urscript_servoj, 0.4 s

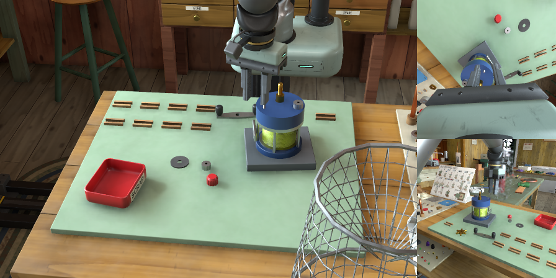R joints 11 33 19 76 -11 72 29, 629 8 183, 0 0 -100, -35 -94 0, 28. Torso joints 435. Base. Camera 1685 81 855, -79 -13 -59, -14 99 -3
servoj([0.1967, 0.5837, 0.3326, 1.3339, -0.1936, 1.2523, 0.5028])
rq_move(190)
set_torso([0.435])
set_base([0.000, 0.000, 0.0000])

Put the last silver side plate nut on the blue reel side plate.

servoj([0.3634, 0.6862, 0.4977, 1.3159, -0.3275, 1.2176, -0.3176])
